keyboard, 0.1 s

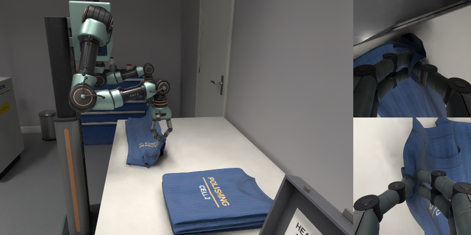R -57 441 1076, 5 100 1, -100 5 5, 2, tips 0 -6 146, 12 13 147, -12 13 147. L -169 440 1661, 4 100 1, 98 -3 -22, 0, tips 0 7 146, 12 -8 147, -12 -9 146. Base. Camera 559, 1 31 95, 100 -2 0

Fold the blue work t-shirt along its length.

R> a5 s1 x2 L> a5 B 5 -1 0.0
